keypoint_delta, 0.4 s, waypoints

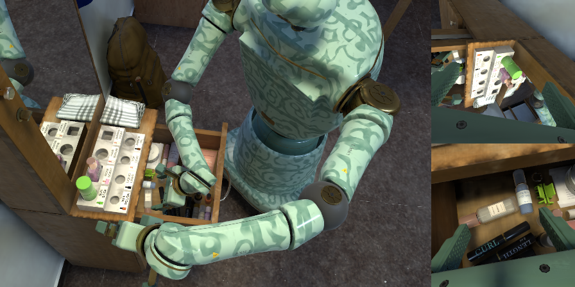R -94 1063 459, -59 80 15, 10 -11 99, 91. L -125 774 237, -51 78 36, -83 -56 5, 110. Base. Camera 1133, 7 85 52, 100 -8 0

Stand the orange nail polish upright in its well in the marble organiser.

R563439512604534543591556409 L500501500496497500504502499
